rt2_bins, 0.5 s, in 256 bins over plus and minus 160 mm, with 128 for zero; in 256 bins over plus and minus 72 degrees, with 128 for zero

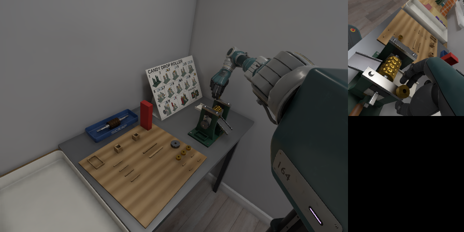R -68 -691 197, 0 0 -100, 76 65 0, 32, tips 14 24 124, 24 70 126, 6 70 125, -10 40 66, -22 39 59. Base. Camera 351 146 703, -18 -78 -60, -98 14 11

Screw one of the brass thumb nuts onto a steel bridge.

0 129 129 128 128 128 126 196 129 131 128 127 123 128 128 123 128 128 128 128 128 128 128 128 128 128
